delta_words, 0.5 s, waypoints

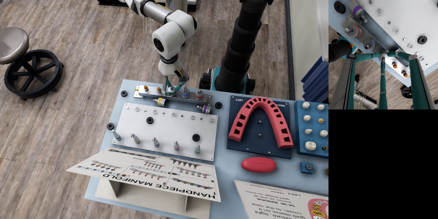R -28 811 503, 0 100 0, -100 0 -3, 25, tips 0 -18 198, 16 10 199, -18 9 199. Base. Camera 868, -7 89 45, 100 8 0

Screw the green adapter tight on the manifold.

R left 1 up 2 near 1 cw 37 open 2t500499500i501500500m499500500 B500500500
